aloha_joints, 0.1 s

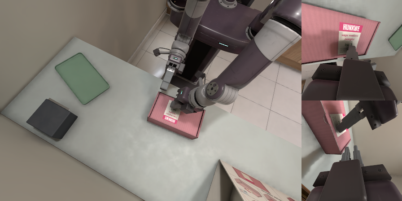R joints -27 4 74 103 21 -75 -90, 456 -72 965, 96 10 -28, 28 3 96, 14. L joints -14 48 -6 103 44 33 -18, 492 -4 934, 5 -41 -91, 9 -91 41, 0. Torso joints 719. Base. Camera 728 -28 1488, -35 -11 -93, -47 88 7
[-0.239, 0.837, -0.099, 1.804, 0.770, 0.580, -0.306, 0.00, -0.479, 0.078, 1.286, 1.794, 0.371, -1.306, -1.566, 0.15, 0.719, 0.000, 0.000, 0.000]

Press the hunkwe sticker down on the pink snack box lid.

[-0.240, 0.846, -0.097, 1.798, 0.768, 0.580, -0.304, 0.00, -0.478, 0.078, 1.285, 1.794, 0.370, -1.304, -1.566, 0.15, 0.718, 0.000, 0.000, 0.000]
